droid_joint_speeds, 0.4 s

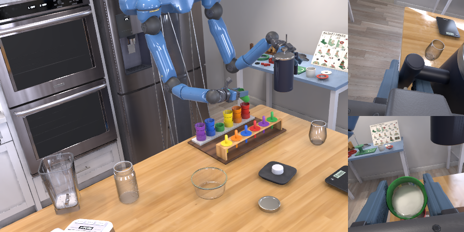R joints -14 15 83 78 -86 99, 483 108 194, -14 97 -20, 99 14 0, 53. L joints 30 13 122 25 -76 -17, 599 409 320, 88 4 -47, 7 -100 5, 24. Torso joints 826. Base. Camera 2049 -1092 1049, -81 39 -44, 48 87 -11

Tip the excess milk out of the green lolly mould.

[0.03, 0.00, -0.18, 0.25, 0.03, -0.21, 0.53, 0.00, 0.00, 0.00, 0.00, 0.00, 0.00, 1.00, 0.000, 0.000, 0.000, 0.000]
